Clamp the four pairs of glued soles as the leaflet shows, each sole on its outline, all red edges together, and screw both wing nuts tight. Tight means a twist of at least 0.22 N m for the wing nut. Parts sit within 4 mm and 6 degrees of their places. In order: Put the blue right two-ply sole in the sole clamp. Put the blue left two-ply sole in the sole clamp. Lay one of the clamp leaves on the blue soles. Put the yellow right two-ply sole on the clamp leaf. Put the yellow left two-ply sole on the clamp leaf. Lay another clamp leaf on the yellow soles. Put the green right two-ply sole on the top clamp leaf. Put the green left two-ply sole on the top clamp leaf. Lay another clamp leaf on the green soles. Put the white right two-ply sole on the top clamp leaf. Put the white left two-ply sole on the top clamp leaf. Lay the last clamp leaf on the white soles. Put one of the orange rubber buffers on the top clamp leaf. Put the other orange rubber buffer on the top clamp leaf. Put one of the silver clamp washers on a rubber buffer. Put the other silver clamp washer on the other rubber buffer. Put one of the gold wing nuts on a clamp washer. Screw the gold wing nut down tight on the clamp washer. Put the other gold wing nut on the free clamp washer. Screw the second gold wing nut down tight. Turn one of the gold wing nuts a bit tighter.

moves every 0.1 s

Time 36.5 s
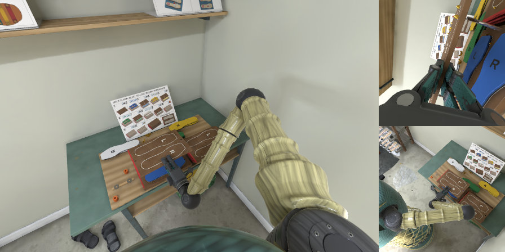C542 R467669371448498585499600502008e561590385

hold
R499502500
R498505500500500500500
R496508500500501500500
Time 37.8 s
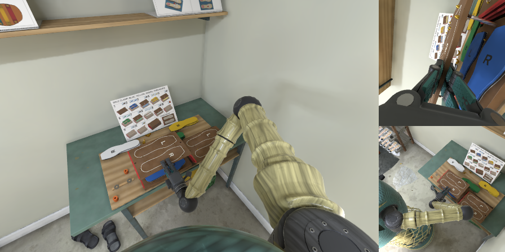C542 R466676371449496586498600504008e559598384

R497502498
R500502497
R503502497
hold
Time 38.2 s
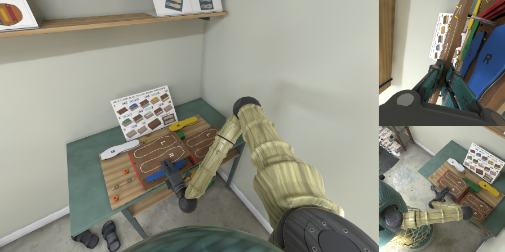C542 R466676370449496586498600504008e559599384

R503502498
hold
R502502499498501499500
R501502500
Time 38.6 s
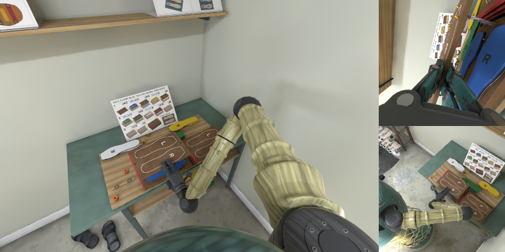C542 R466676370449496586498600504008e559599384

R502502503
R502502505
R499502505
R495501503
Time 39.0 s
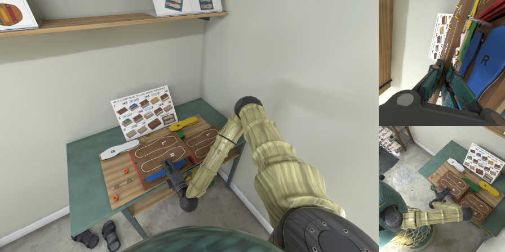C542 R466677372450498586498600502008e560598384

R494499501
hold
hold
R498506501
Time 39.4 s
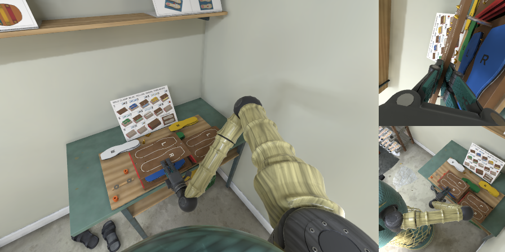C542 R465677372450499587499600501008e559598384

R499515500
R500519500
R501518499
R501510499
